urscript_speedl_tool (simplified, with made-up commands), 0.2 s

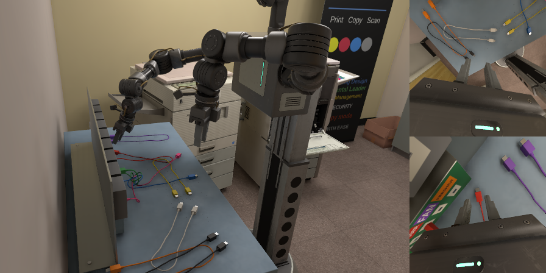R -378 709 1414, -40 91 10, 25 0 97, 32. L 12 438 902, -8 100 3, 38 0 92, 32. Base. Camera 789, 3 43 90, 100 -6 0

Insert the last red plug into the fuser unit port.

right: speedl(in_tool([-0.021, 0.002, 0.045, 0.00, 0.00, 0.00]), a=5)
right: rq_move(181)
left: speedl(in_tool([0.000, 0.000, 0.000, 0.00, 0.00, 0.00]), a=5)
left: rq_move(182)
set_base([0.000, 0.000, 0.00])
